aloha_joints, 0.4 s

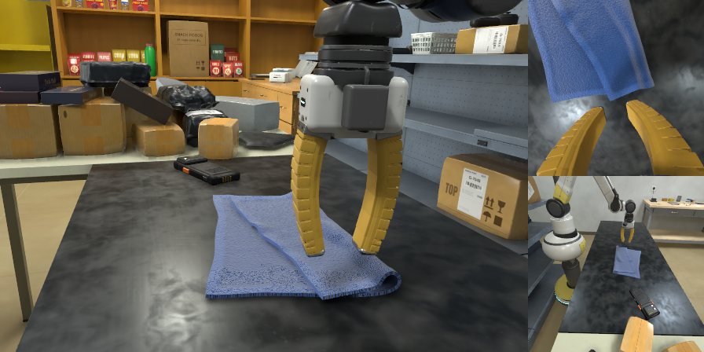R joints 1 32 146 0 90 -80, 520 -9 68, 0 1 -100, -98 19 0, 34. Torso joints 41. Camera 702 319 248, -28 -92 -28, -96 29 2
[0.021, 0.560, 2.555, 0.007, 1.571, -1.402, 0.31, 0.041]

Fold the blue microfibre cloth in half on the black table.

[0.057, 0.655, 2.655, 0.007, 1.571, -1.627, 0.31, 0.041]
